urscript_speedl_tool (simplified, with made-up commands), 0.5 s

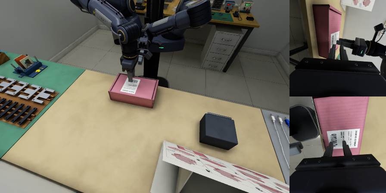R -59 449 508, 0 100 -2, -23 -2 -97, 30. L -17 424 611, -21 34 -91, -8 -94 -33, 13. Base. Camera 554, 2 76 64, 100 -2 0

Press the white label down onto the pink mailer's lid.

right: speedl(in_tool([-0.118, -0.045, -0.096, 0.04, 0.00, 0.00]), a=5)
right: rq_move(115)
left: speedl(in_tool([0.075, 0.035, -0.013, 0.01, 0.00, 0.00]), a=5)
left: rq_move(112)
set_base([0.000, 0.000, 0.000])
